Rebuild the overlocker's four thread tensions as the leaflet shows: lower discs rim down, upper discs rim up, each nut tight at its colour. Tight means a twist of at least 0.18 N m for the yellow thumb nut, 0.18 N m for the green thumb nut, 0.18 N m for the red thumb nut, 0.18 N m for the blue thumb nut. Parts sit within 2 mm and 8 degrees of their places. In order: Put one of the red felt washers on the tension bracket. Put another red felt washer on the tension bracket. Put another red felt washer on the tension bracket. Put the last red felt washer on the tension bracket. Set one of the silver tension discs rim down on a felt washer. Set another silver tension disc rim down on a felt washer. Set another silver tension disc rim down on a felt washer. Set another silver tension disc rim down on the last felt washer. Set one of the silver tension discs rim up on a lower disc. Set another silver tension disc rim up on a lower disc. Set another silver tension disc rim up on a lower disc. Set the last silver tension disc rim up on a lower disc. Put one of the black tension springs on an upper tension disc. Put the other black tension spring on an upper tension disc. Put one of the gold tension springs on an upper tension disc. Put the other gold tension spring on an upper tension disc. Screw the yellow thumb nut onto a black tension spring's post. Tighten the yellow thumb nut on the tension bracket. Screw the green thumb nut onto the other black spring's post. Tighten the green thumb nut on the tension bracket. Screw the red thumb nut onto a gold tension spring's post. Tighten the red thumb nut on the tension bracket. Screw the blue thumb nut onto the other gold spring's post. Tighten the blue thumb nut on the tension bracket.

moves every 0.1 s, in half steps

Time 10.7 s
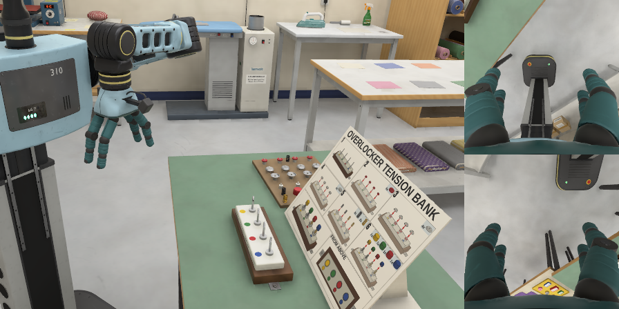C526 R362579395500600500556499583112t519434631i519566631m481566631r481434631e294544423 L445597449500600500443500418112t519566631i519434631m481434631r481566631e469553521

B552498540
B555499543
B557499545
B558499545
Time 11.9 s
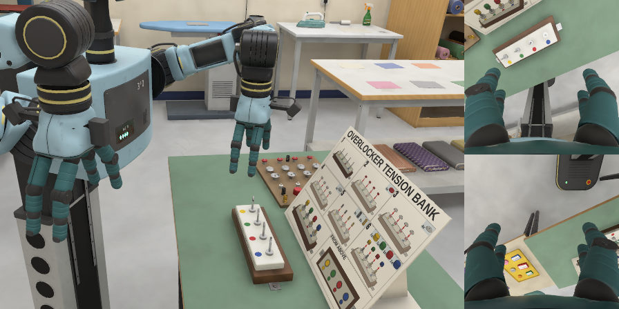C526 R450579371500600500528500596112t519434631i519566631m481566631r481434631e376544378 L512597449500600500472500404112t519566631i519434631m481434631r481566631e512552525

hold
hold
hold
hold
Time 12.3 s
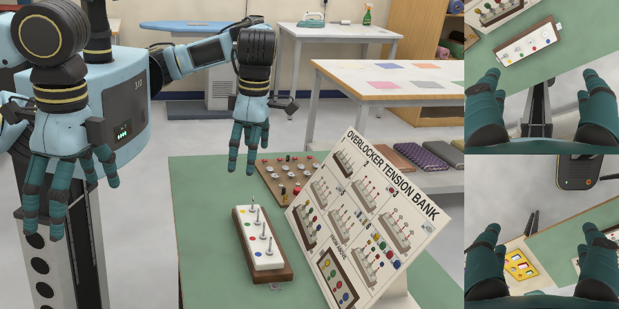C526 R450579371500600500528500596112t519434631i519566631m481566631r481434631e377544378 L512596449500600500472500404112t519566631i519434631m481434631r481566631e513552525

hold
hold
hold
hold
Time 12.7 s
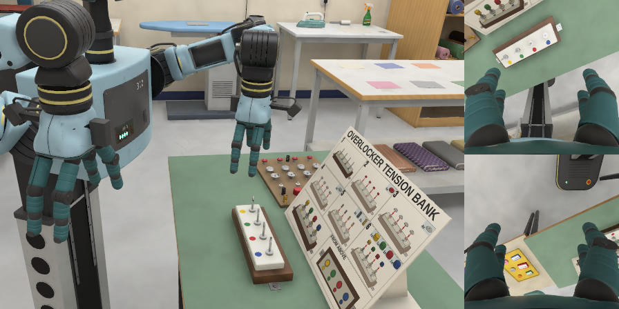C526 R451579371500600500528500596112t519434631i519566631m481566631r481434631e377544377 L513597449500600500472500404112t519566631i519434631m481434631r481566631e513552524

L498502514500502500500t500492500i500508500m500508500r500492500
L503508525500504500500t500488500i500512500m500512500r500488500
L508518549498508501500t500488500i500512500m500512500r500488500
L511526570498512501500t500489500i500511500m500511500r500489500
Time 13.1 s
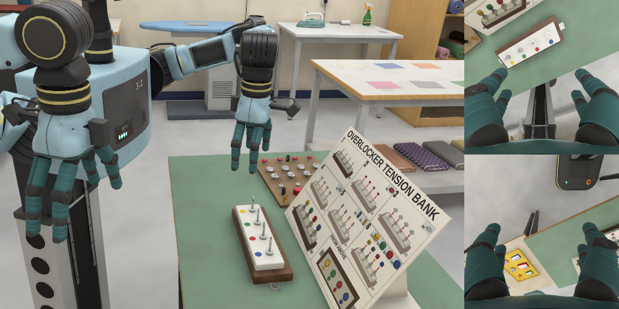C526 R450579371500600501528499596112t519434631i519566631m481566631r481434631e377544377 L513598453500600500469500405092t519554631i519445631m481445631r481555631e513553528

L513534598500518500500t500489500i500511500m500511500r500489500
L516542618500524500500t500489500i500511500m500511500r500489500
L519548633502530499500t500489500i500511500m500511500r500489500
L519552639501534502500t500489500i500511500m500511500r500489500
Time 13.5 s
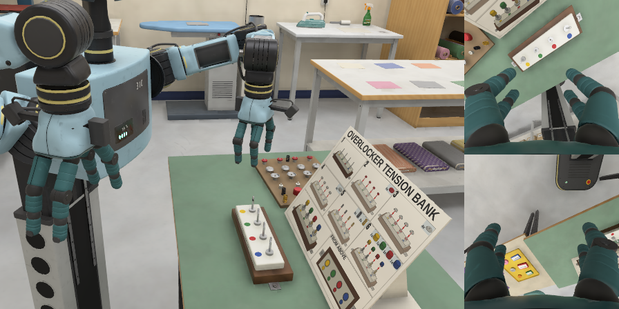C526 R450579371500600501528499596112t519434631i519566631m481566631r481434631e377544377 L516605470500600499457499410067t519540631i519458631m481458631r481542631e515558544

L520552641503536501500t500489500i500511500m500511500r500489500
L519552644503536501500t500488500i500511500m500511500r500489500
L521552643502538499500t500488500i500512500m500512500r500488500e453538629
L521552643502540499500t500494500i500512500m500512500r500488500e439536628
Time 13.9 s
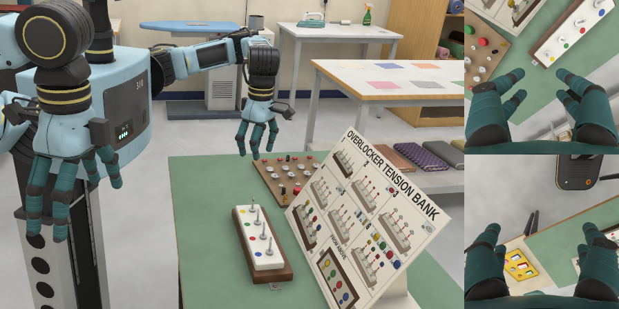C526 R450579371500600501528499596112t519434631i519566631m481566631r481434631e377544377 L519613492500600499440499420040t519526632i519470632m481470632r481530632e510565566

L521552643502540499500t500494500i500506500m500506500r500494500
L521552643503540501500i500506499m500506499r500494499
L521552643503542501500t500492498i500509497m500509497r500491497
L523552642503542501500t500498499i500502499m500502499r500498499
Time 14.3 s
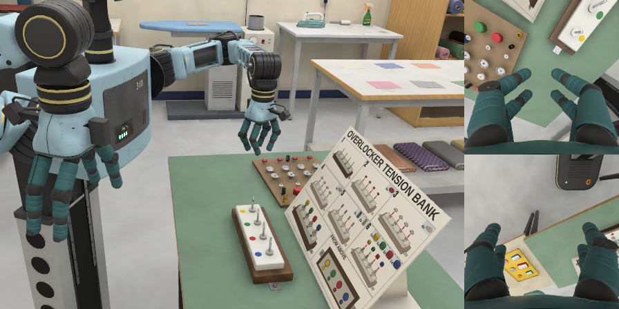C526 R450579371500600501528499596112t519434631i519566631m481566631r481434631e377544377 L522622514500600499424499435024t519520631i519479630m481479630r481521630e498571584

L523554642502542499500t500501500i500501500m500501500r500499500
L523552642502540499500
L523552642502540499500
L523552642502538499500
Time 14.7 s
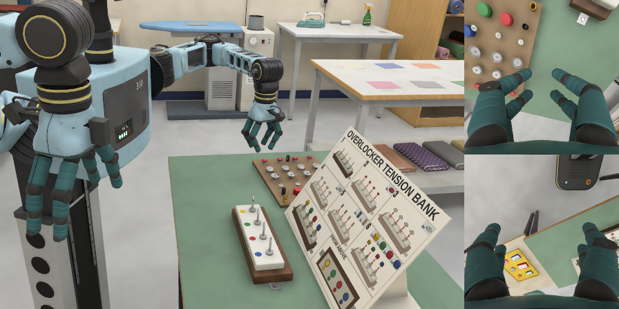C526 R450579371500600501528500596112t519434631i519566631m481566631r481434631e377544377 L526630536500600499411499453027t519522631i519478631m481479631r481522631e482576597

L524552639502536499500
L524552639502534499500
L520550632502532499500
L519546624502528499500
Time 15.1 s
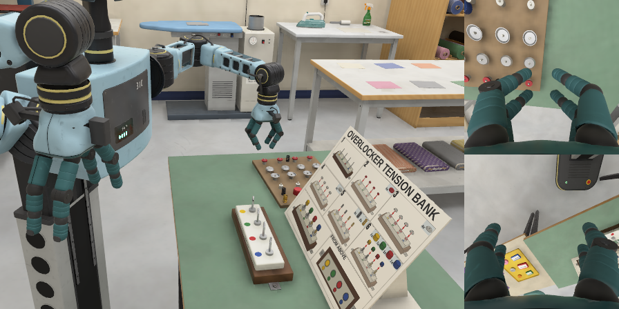C526 R450579371500600500528500596112t519434631i519566631m481566631r481434631e377544377 L530638557500600499404499471027t519522631i519478631m481479631r481522631e469578602

L517542607502524499500
L514538591502520499500
Re500498500 L510538568e482508504
L508538549502508499500
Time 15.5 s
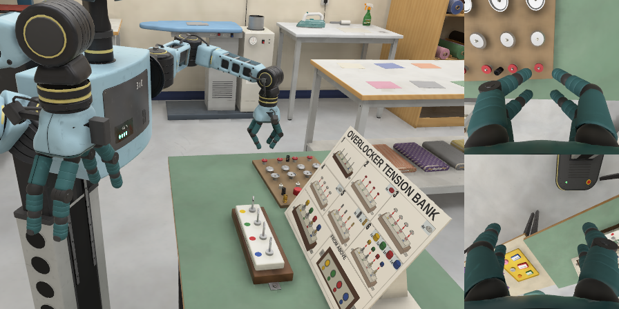C526 R450579371500600500528500596112t519434631i519566631m481566631r481434631e377544377 L532644570499600499402499480027t519522631i519478631m481479631r481522631e464578603

L505534529
L500530513
L498520505502502499500
hold
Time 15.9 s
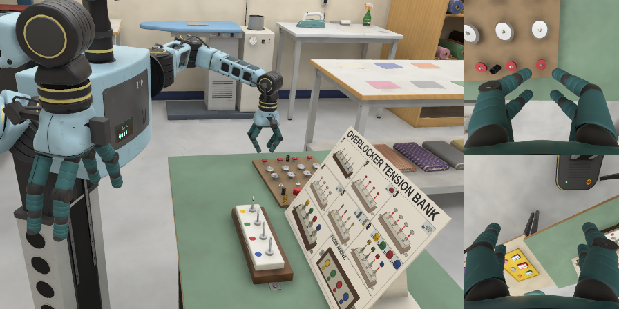C526 R450579371500600500528500596112t519434631i519566631m481566631r481434631e377544377 L532649574500600499402499482027t519522631i519479631m481479631r481522631e464579604

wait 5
L497498499
hold
hold
hold
L498504501
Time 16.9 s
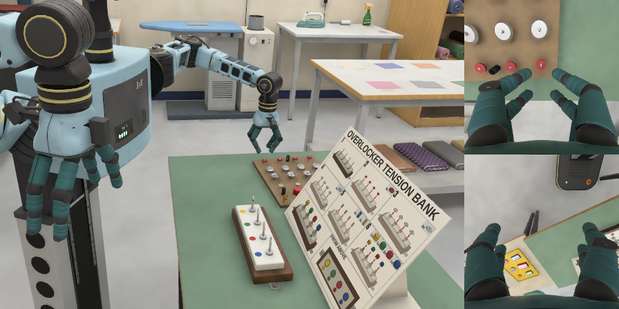C526 R450579371500600500528500596112t519434631i519566631m481566631r481434631e377544377 L532649573500600500402500482027t519522631i519479631m481479631r481522631e464579604

L498512501
L499524503
L498532501
L498534501
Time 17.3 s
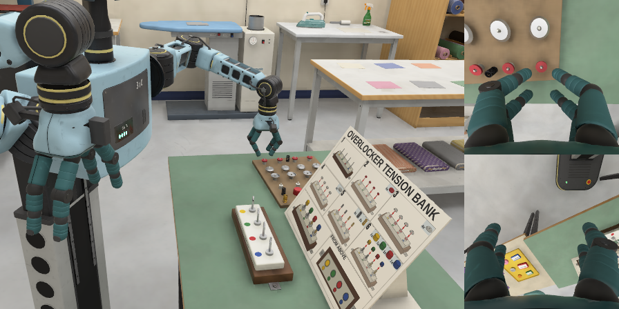C526 R450579371500600500528500596112t519434631i519566631m481566631r481434631e377544377 L532653574500600500402500482027t519522631i519479631m481479631r481522631e464579603

L498532501
L500524500
L500518500t500495500i500504500m500504500r500496500
L497514499
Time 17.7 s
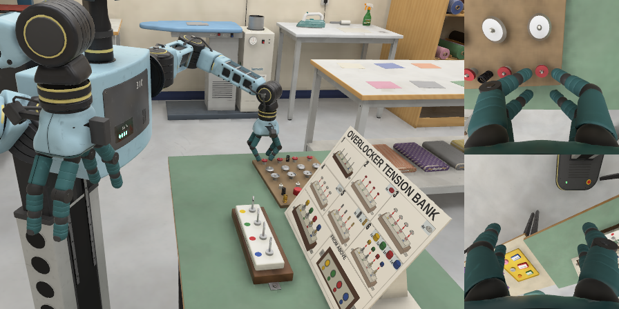C526 R450579371500600500528500596112t519434631i519566631m481566631r481434631e377544377 L532657574500600500402500482024t519520631i519480631m481480631r481520631e466579603

Lt500495500i500504500m500504500r500496500
Lt500495500i500504500m500504500r500496500
L498502501i500504500m500504500r500496500
Lt500498499i500503499m500502499r500498499
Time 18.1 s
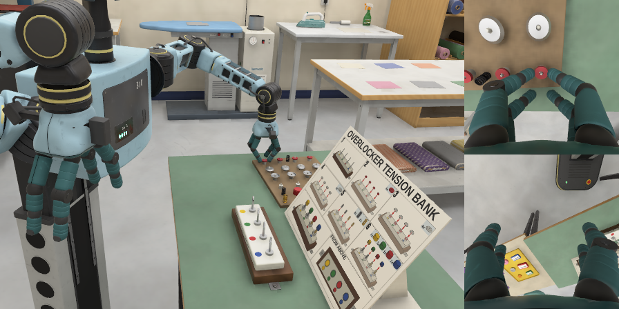C526 R450579371500600500528500596112t519434631i519566631m481566631r481434631e377544377 L532658574500600500402500482016t519515631i519483631m481485631r481515631e466579603

Lt500498499i500504499m500503499r500497499
Lt500496499i500506499m500504499r500496499
hold
hold
Li500505498
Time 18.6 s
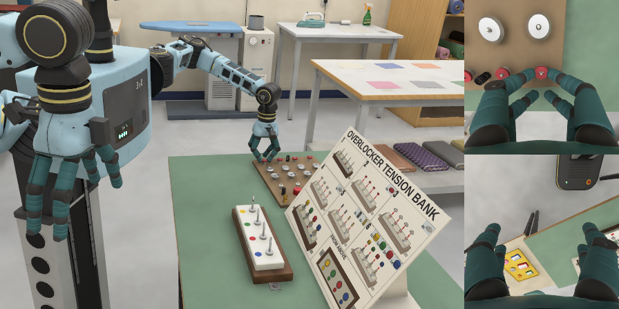C526 R450579371500600500528500596112t519434631i519566631m481566631r481434631e377544377 L532658574500600500402500482015t519515631i519484631m481489630r481512630e466579603

L500498500
L500492500
L499484498
L497474499
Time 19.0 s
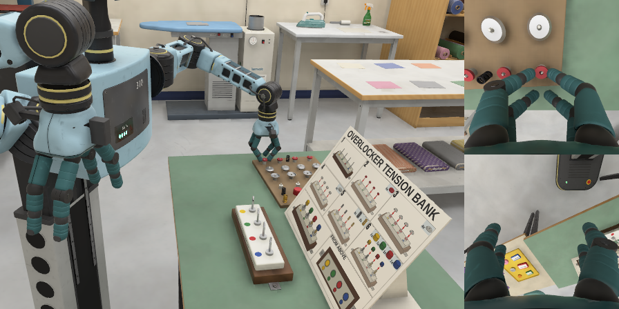C526 R451579371500600500528500596112t519434631i519566631m481566631r481434631e377544377 L532657574500600500402500482015t519515631i519484631m481489630r481511629e466579603

L498468496
L496466482
L496468460
L494474432
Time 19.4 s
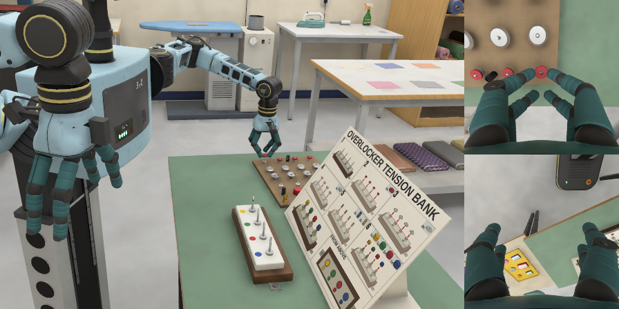C526 R450579371500600500528500596112t519434631i519566631m481566631r481434631e377544377 L532652570500600500402500482015t519515631i519484631m481489630r481511629e465578603

L494478408
L491480378
L489480355
L487480338
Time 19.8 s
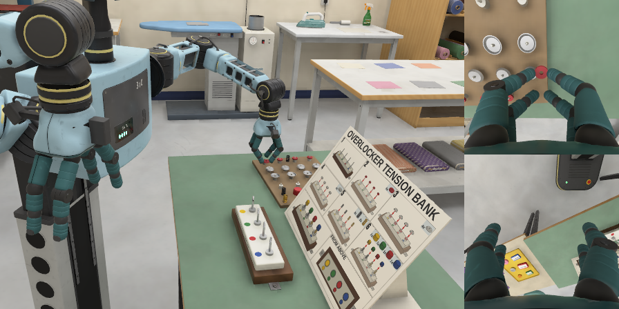C526 R450579371500600500528500596112t519434631i519566631m481566631r481434631e377544377 L531649551500600500402500482015t519515631i519484631m481489630r481511629e473578601

L486480330
L484478326e614496433
L486478325e620490417
L486478325
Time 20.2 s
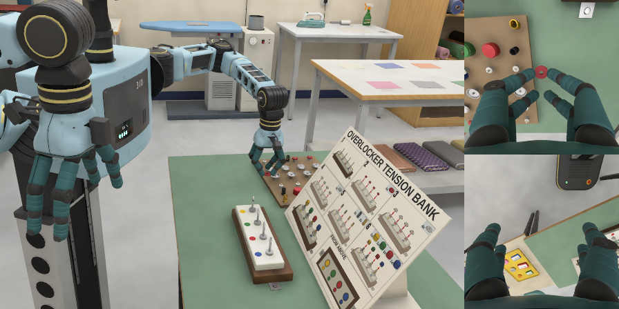C526 R451579371500600500528500596112t519434631i519566631m481566631r481434631e377544377 L530646527500600501402500482015t519515631i519484631m481489630r481511629e491578591

L486478325
L484478326
L484478326
L484478326
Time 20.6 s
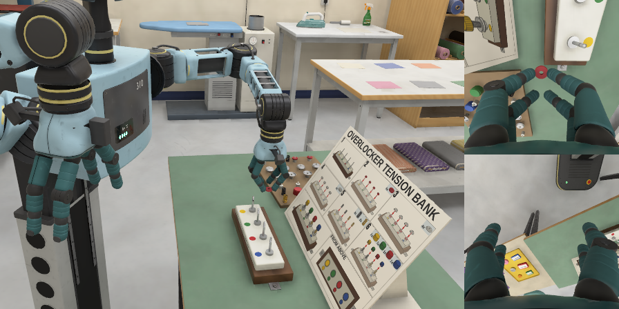C526 R451579371500600500528500596112t519434631i519566631m481566631r481434631e377544377 L529643500500600501402500482015t519515631i519484631m481489630r481511629e508577572

L485478323e563490344
L485478323
L487480327
L486482339
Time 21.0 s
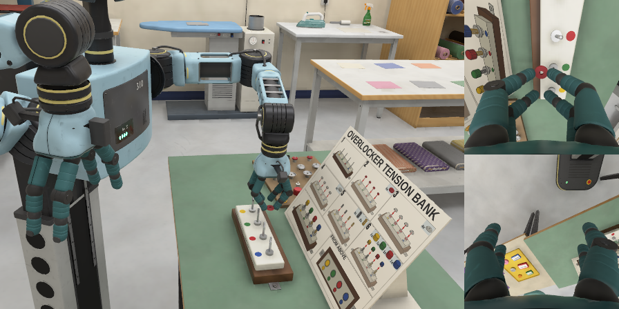C526 R451579371500600500528500596112t519434631i519566631m481566631r481434631e377544377 L527639469499600501402499482015t519515631i519484631m481489630r481511629e517576547

L487486356
L489488379
L492492404
L495496434
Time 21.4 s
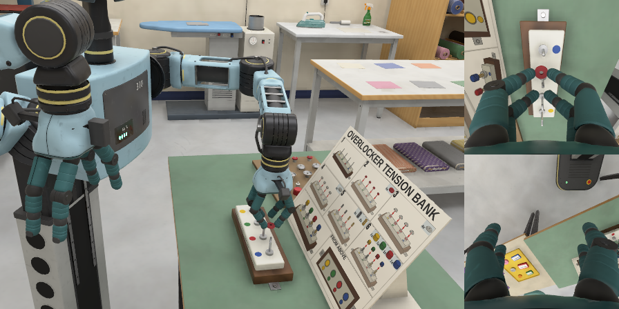C526 R450579371500600500528500596112t519434631i519566631m481566631r481434631e377544377 L525638450499600501402499482015t519515631i519484631m481489630r481511629e518576527

L496500460
L500502480
hold
hold
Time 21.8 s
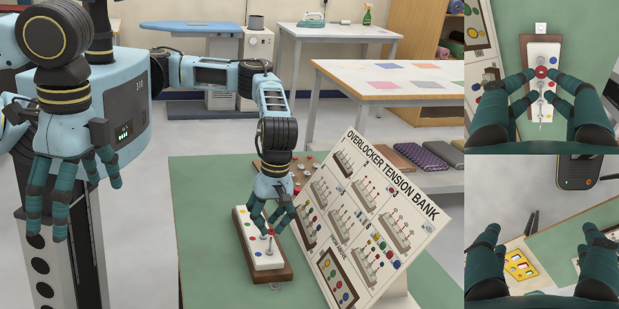C526 R450579371500600500528500596112t519434631i519566631m481566631r481434631e377544377 L525638446500600500402500482015t519515631i519484631m481489630r481511629e517576522

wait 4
L500498504
hold
hold
L498500505
hold
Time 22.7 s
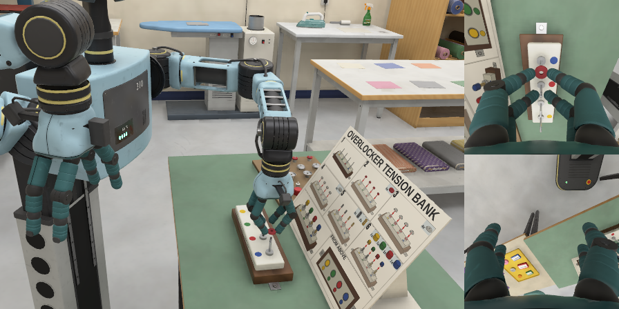C526 R450579371500600500528500596112t519434631i519566631m481566631r481434631e377544377 L526638446500600500402500482015t519515631i519484631m481489630r481511629e517576522

hold
hold
L499504503
L499510503
L499516503
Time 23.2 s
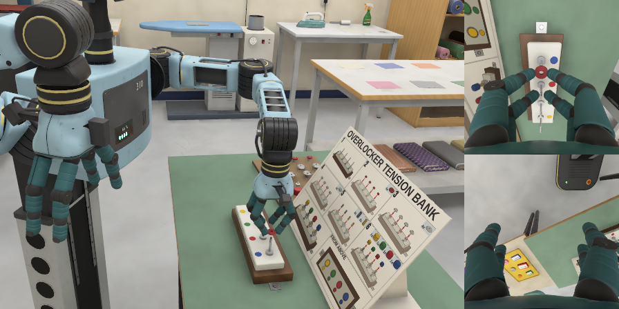C526 R450579371500600500528500596112t519434631i519566631m481566631r481434631e377544377 L525639446500600500402500482015t519515631i519484631m481489630r481511629e517577522

L499518503
L499516503
L497514504
L497514504
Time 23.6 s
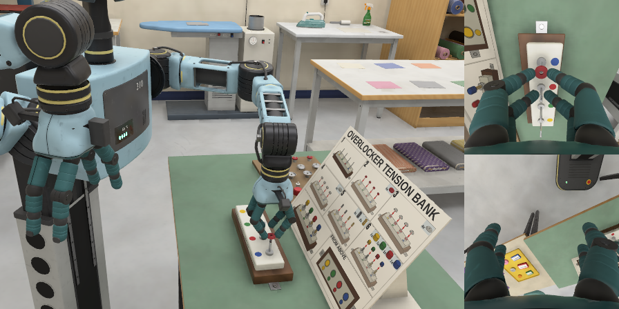C526 R450579371500600500528500596112t519434631i519566631m481566631r481434631e377544377 L526642446500600500402500482015t519515631i519484631m481489630r481511629e517578522

L499518503
L499524503
L499530503
L499534503
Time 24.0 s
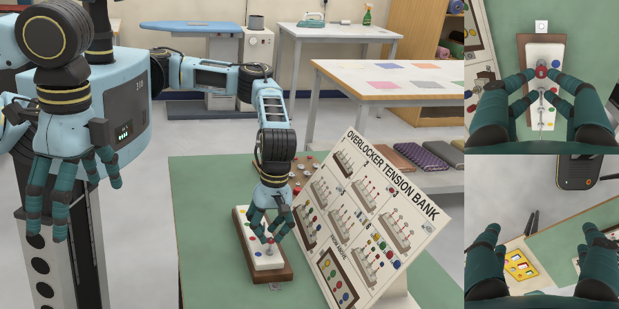C526 R450579371500600500528500596112t519434631i519566631m481566631r481434631e377544377 L525645446500600500402500482015t519515631i519484631m481489630r481511629e517580522

L499534503
L499528503
L499520503t500498499i500504499
L497512504t500499500i500501500
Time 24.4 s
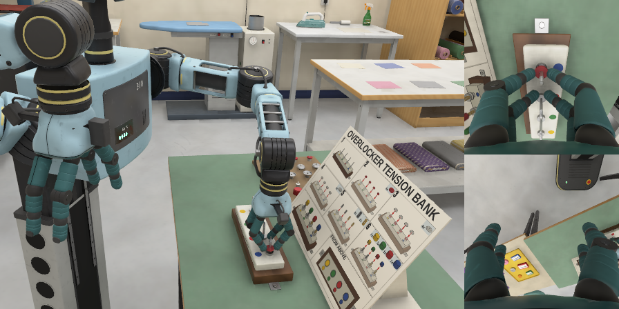C526 R450579371500600500528500596112t519434631i519566631m481566631r481434631e377544377 L526650446500600500402500482015t519515631i519484631m481489630r481511629e516582522

Lt500501500i500499500m500499500r500501500
Lt500503500i500497500m500496500r500504500
Lt500505500i500495500m500494500r500506500
Lt500506500i500494500m500492501r500507501
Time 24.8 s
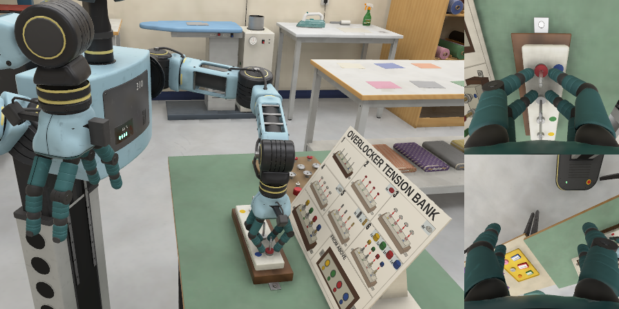C526 R450579371500600500528500596112t519434631i519566631m481566631r481434631e377544377 L525651447500600500402500482021t519518631i519481631m481486630r481514630e516582522

Li500497500r500506501
Lm500495501r500505501
hold
hold
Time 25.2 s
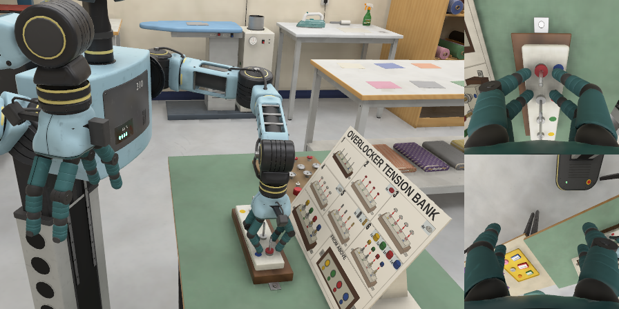C526 R450579371500600500528500596112t519434631i519566631m481566631r481434631e377544377 L525651447500600500402500482028t519522631i519478631m481479631r481520631e516582522

L499488507
L499476516500498500500
L500458538
L500444564500496500500
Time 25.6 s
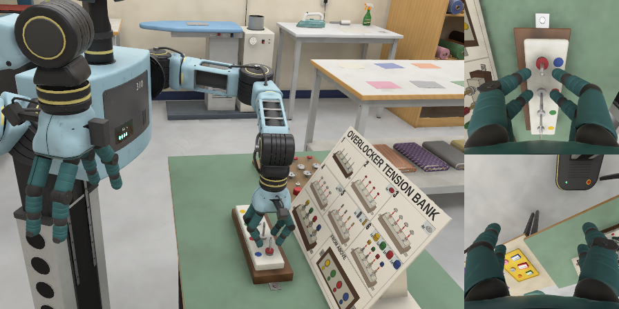C526 R450579371500600501528499596112t519434631i519566631m481566631r481434631e377544377 L525647449500600500402500481028t519522631i519478631m481479631r481521631e517581524

L502436594500494500500
L506440619500494500500
L510458643500492500500
L514480661501490502500
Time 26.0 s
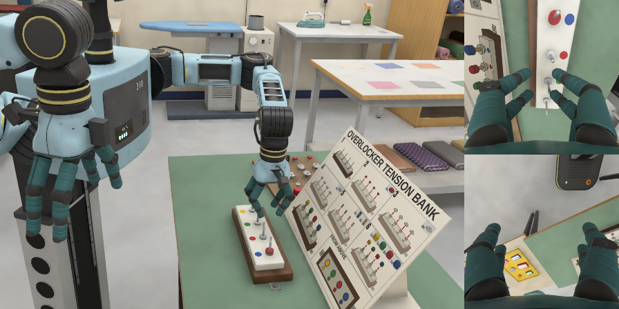C526 R450579371500600501528499596112t519434631i519566631m481566631r481434631e377544377 L527639468501600499402501478028t519522631i519478631m481479631r481521631e518576541

L519500670501488502500e468492657
L522512673503488501500
L527518673503488501500
L533522672503488501500
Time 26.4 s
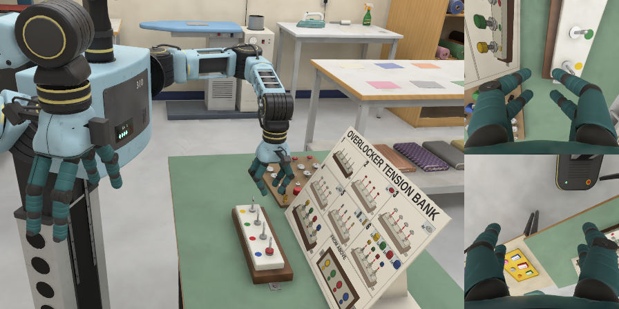C526 R450579371500600501528499596112t519434631i519566631m481566631r481434631e377544377 L530640494501600499404500472028t519522631i519478631m481479631r481521631e512576565

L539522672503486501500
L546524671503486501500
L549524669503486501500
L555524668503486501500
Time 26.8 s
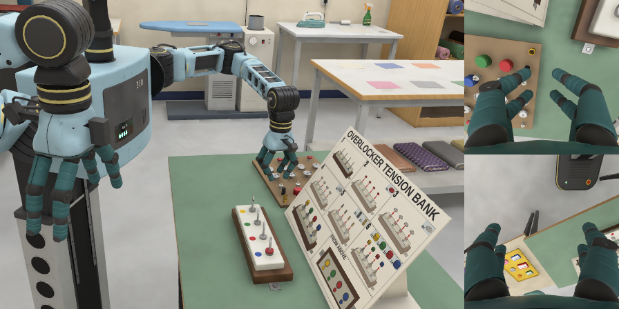C526 R450579371500600501528499596112t519434631i519566631m481566631r481434631e377544377 L537644520500600499406500465028t519522631i519478631m481479631r481521631e499577584

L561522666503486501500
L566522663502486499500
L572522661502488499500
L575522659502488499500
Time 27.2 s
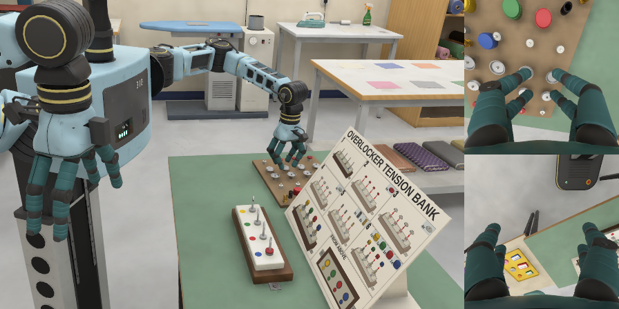C526 R450579371500600500528500596112t519434631i519566631m481566631r481434631e377544377 L548647545500600499409499458028t519522631i519478631m481479631r481521631e489578592

L583522656502488499500
L585522652502488499500
L584520640502490499500e522502485
L580518626503490496500e533502476
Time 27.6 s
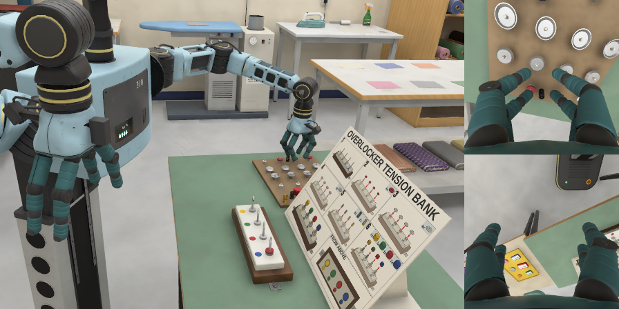C526 R451579371500600500528500596112t519434631i519566631m481566631r481434631e377544377 L561651568499600499412498453028t519522631i519478631m481479631r481521631e489579592

L570514606503492496500
L558512585
L541510558
L527510538
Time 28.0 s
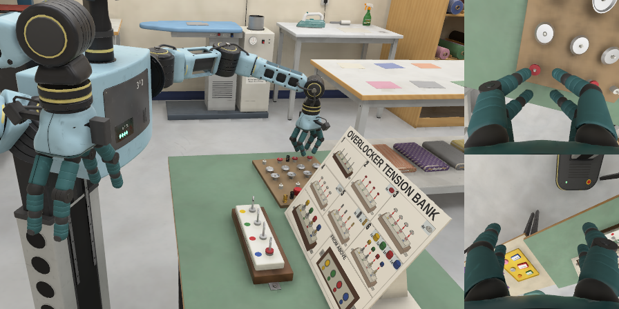C526 R451579371500600500528500596112t519434631i519566631m481566631r481434631e377544377 L570653581499600499413499450028t519522631i519478631m481479631r481521631e495580588

L514506520
hold
L502500504502498499500
hold
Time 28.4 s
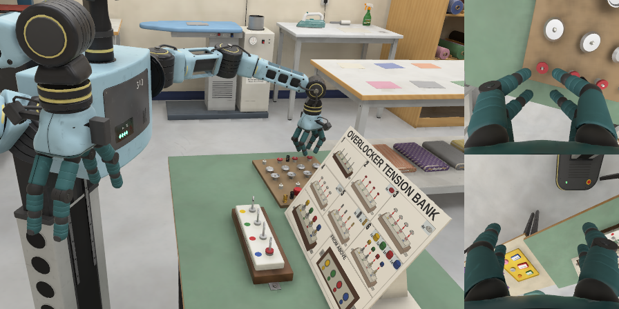C526 R451579371500600500528500596112t519434631i519566631m481566631r481434631e377544377 L571654583500600500413500450028t519522631i519478631m481479631r481521631e496581586

hold
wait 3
L496498497
hold
L496498497
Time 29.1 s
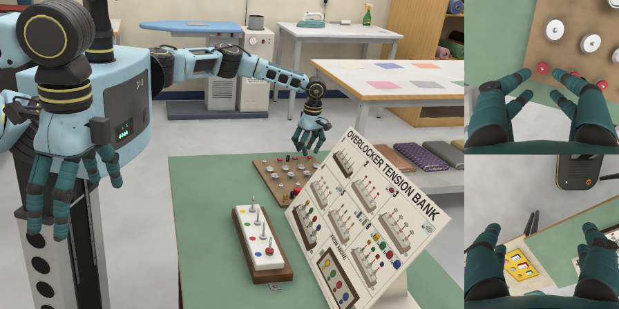C526 R451579371500600500528500596112t519434631i519566631m481566631r481434631e377544377 L571654583500600500414500449028t519522631i519478631m481479631r481521631e497581586

hold
hold
L497506499
L497514499
L497520499
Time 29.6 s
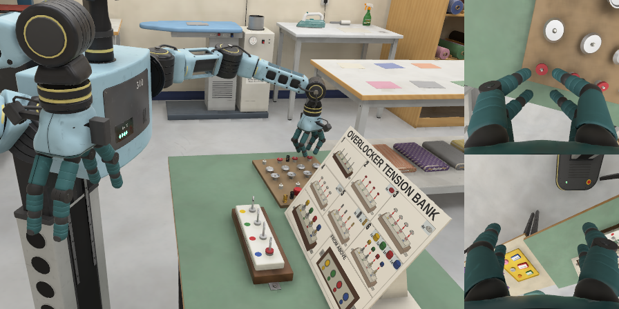C526 R451579371500600500528500596112t519434631i519566631m481566631r481434631e377544377 L571655583500600500414500449028t519522631i519478631m481479631r481521631e497581586

L497520499t500494500i500506500m500504501r500496501
L498516501
L498512501t500494500m500504500r500496500
Lt500498499i500502499r500498499
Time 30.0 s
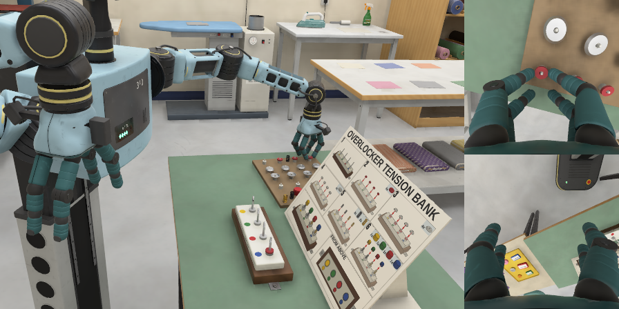C526 R451579371500600500528500596112t519434631i519566631m481566631r481434631e377544377 L571658583500600500414500449017t519516631i519483631m481483631r481517631e497582586

Lt500496498i500506498m500506498r500494498
Lm500506498
hold
hold
L497492499t500497500
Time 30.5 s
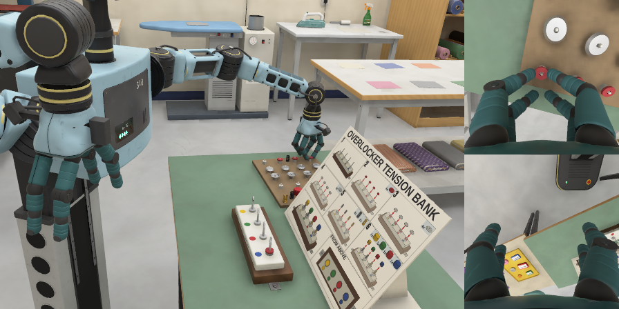C526 R451579371500600500528500596112t519434631i519566631m481566631r481434631e377544377 L571658583500600500414500449015t519515630i519484631m481488629r481512630e497582585

L497484499
L497474499
L496466495500502500500
L487464482
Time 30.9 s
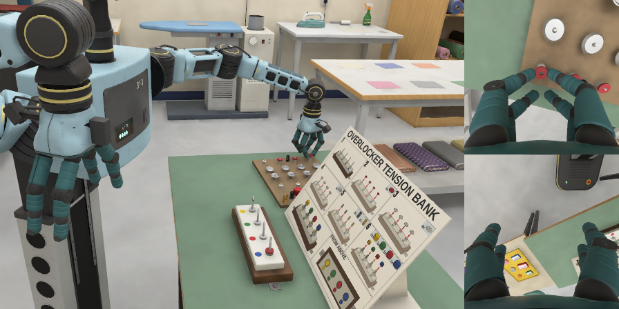C526 R451579371500600500528500596112t519434631i519566631m481566631r481434631e377544377 L571655583500600500414500450014t519515631i519484631m481488629r481512630e496581586

L476466463500504500500
L462474438500504500500
L451478415500506500500
L436480389498508501500
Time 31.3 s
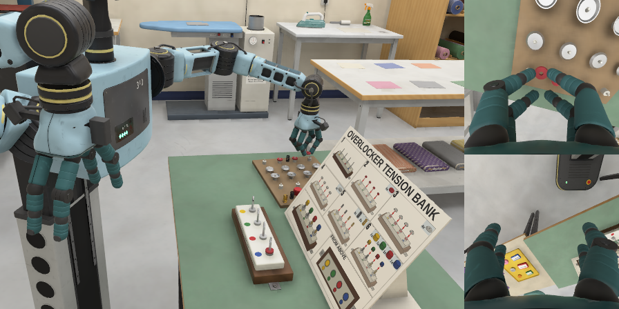C526 R451579371500600500528500596112t519434631i519566631m481566631r481434631e377544377 L567651577500600500413501451014t519515631i519484631m481488629r481512629e493579590

L426480367498510501500
L420480350498512501500
L418480342498512501500e509492496
L419480339498514501500e523492483
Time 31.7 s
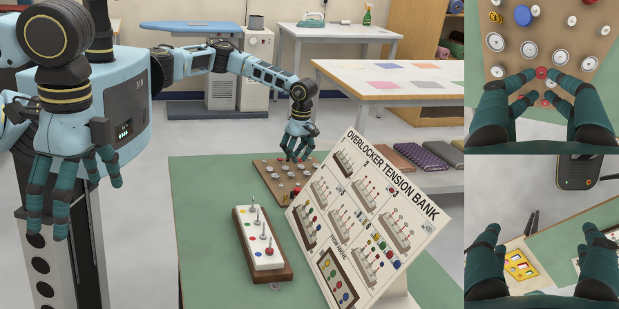C526 R450579371500600500528500596112t519434631i519566631m481566631r481434631e377544377 L555648553501600500410501457014t519515631i519484631m481488629r481512629e490579591

L421480338499514503500e537490471
L423480337499516503500e547492458
L427482336499516503500e558492444
L428480335498516501500e565492432
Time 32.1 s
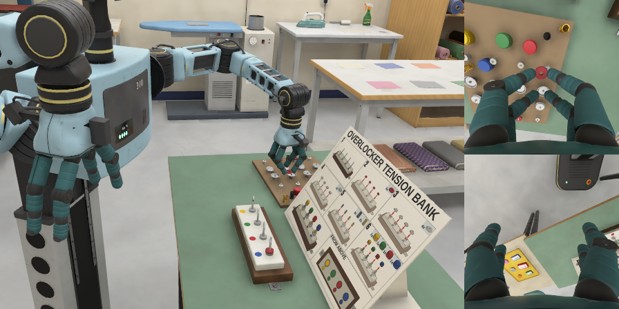C526 R451579371500600500528500596112t519434631i519566631m481566631r481434631e377544377 L544645527501600501407501464014t519515631i519484631m481488629r481512629e497577586

L432480333498516501500e571492416
L434480332498516501500e573494401
L437482330498516501500e571492384
L440482331498514501500
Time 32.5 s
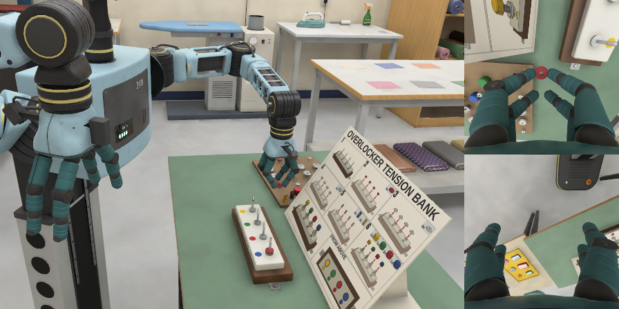C526 R450579371500600500528500596112t519434631i519566631m481566631r481434631e377544377 L535642501501600501404501472014t519515631i519484631m481488629r481512629e508576572

L443482332498512501500
L448482339498512501500
L454486351498510501500
L462490372496508502500
